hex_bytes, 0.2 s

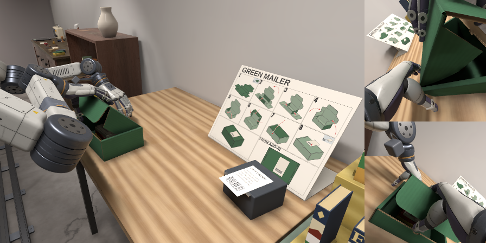R -322 363 837, 25 94 22, 69 -33 65, 96, tips 15 -8 123, 21 105 124, 3 106 125, -13 107 122, -28 103 103. L -283 444 962, 7 100 -5, -86 9 51, 96, tips 15 11 123, 21 -97 127, 4 -104 125, -13 -104 122, -28 -103 103. Base. Camera 1293, 0 44 90, 100 0 0

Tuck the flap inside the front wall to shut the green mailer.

7FD78474587C7EF82F00080080080080080080080080080080080080080080080080080080080080080001580080080080C7F07F6800800800800800800800800800800800800
